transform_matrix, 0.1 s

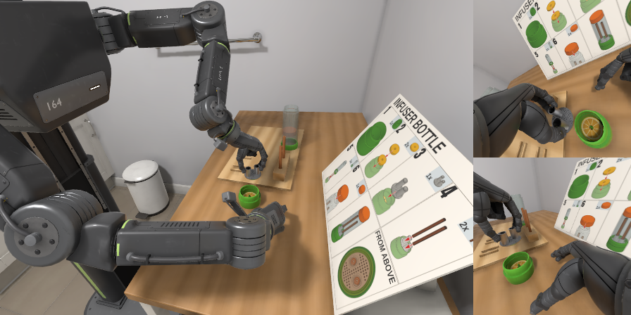R 550 -27 36, -43 57 -70, 80 60 0, 81, tips 13 -8 104, 20 86 105, 5 86 105, -8 34 55, -18 33 50. L 514 85 94, 0 0 -100, -88 -48 0, 34, tips 13 -15 104, 20 -62 106, 5 -60 105, -8 -34 49, -18 -34 44. Base. Camera 621 -419 471, -24 80 -55, 97 23 -8
right matrix: -0.417 0.799 -0.433 0.550 0.558 0.601 0.572 -0.027 0.718 -0.003 -0.696 0.036; gripper: 0.081; thumb: 0.013 -0.008 0.104; index: 0.020 0.086 0.105; middle: 0.005 0.086 0.105; ring: -0.008 0.034 0.055; little: -0.018 0.033 0.050
left matrix: 0.483 -0.876 0.001 0.514 -0.876 -0.483 -0.003 0.085 0.003 0.000 -1.000 0.094; gripper: 0.034; thumb: 0.013 -0.015 0.104; index: 0.020 -0.062 0.106; middle: 0.005 -0.060 0.105; ring: -0.008 -0.034 0.049; little: -0.018 -0.034 0.044
base: 0.000 0.000 0.000

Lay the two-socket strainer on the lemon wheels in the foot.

right matrix: -0.417 0.799 -0.433 0.550 0.559 0.601 0.572 -0.027 0.717 -0.003 -0.697 0.036; ring: -0.009 0.034 0.056
left matrix: 0.476 -0.879 0.000 0.512 -0.879 -0.476 -0.003 0.049 0.003 0.002 -1.000 0.080; gripper: 0.019; thumb: 0.014 -0.026 0.103; index: 0.019 -0.055 0.104; middle: 0.005 -0.056 0.104
